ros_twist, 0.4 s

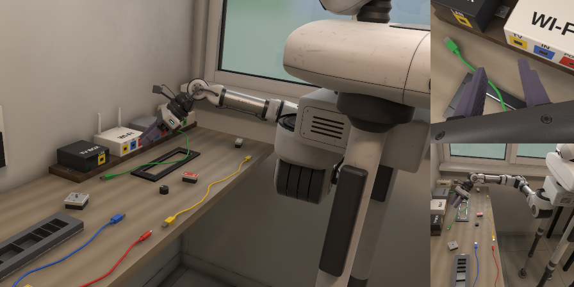R 790 -133 85, 52 49 -70, 68 -73 0, 38. Base. Camera 6 733 519, 49 -80 -35, -83 -55 8

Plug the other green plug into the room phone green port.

twist: {linear: {x: -0.029, y: 0.202, z: -0.028}, angular: {x: 0.01, y: 0.01, z: 0.55}}
gripper: {position: 0.038}
cmd_vel: {linear: {x: 0.000, y: 0.000}, angular: {z: 0.000}}
